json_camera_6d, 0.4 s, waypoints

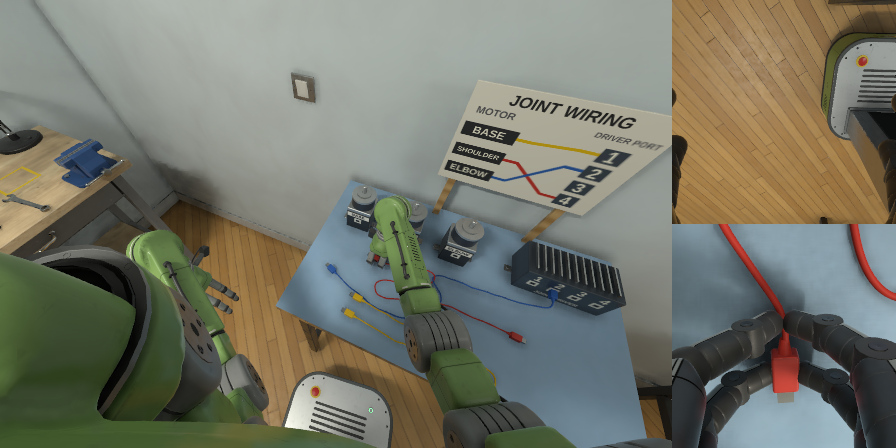R 146 118 852, 0 59 81, -55 67 -50, 0, tips 19 -7 147, 18 7 147, -18 14 146, -18 -13 146. L -357 203 707, 0 59 81, 96 21 -16, 126, tips 18 74 147, 18 -74 147, -18 -74 147, -18 74 147. Base. Camera 775, 0 -59 -81
{"right": {"position": [0.146, 0.118, 0.852], "rotation": [0.837, 0.440, -0.325, -0.547, 0.675, -0.496], "gripper": 0.000, "thumb": [0.019, -0.007, 0.147], "index": [0.018, 0.007, 0.147], "middle": [-0.018, 0.014, 0.146], "ring": [-0.018, -0.013, 0.146]}, "left": {"position": [-0.357, 0.203, 0.707], "rotation": [0.265, -0.777, 0.571, 0.964, 0.213, -0.157], "gripper": 0.126, "thumb": [0.018, 0.074, 0.147], "index": [0.018, -0.074, 0.147], "middle": [-0.018, -0.074, 0.147], "ring": [-0.018, 0.074, 0.147]}, "base": [0.000, 0.000, 0.000]}

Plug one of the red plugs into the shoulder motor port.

{"right": {"position": [0.154, 0.106, 0.830], "rotation": [0.551, 0.677, -0.488, -0.834, 0.443, -0.328], "gripper": 0.000, "thumb": [0.018, 0.022, 0.127], "index": [0.018, -0.034, 0.116], "middle": [-0.018, -0.024, 0.121], "ring": [-0.018, 0.024, 0.122]}, "left": {"position": [-0.357, 0.203, 0.707], "rotation": [0.265, -0.777, 0.571, 0.964, 0.214, -0.156], "gripper": 0.126, "thumb": [0.018, 0.074, 0.147], "index": [0.018, -0.074, 0.147], "middle": [-0.018, -0.074, 0.147], "ring": [-0.018, 0.074, 0.147]}, "base": [0.000, 0.000, 0.000]}
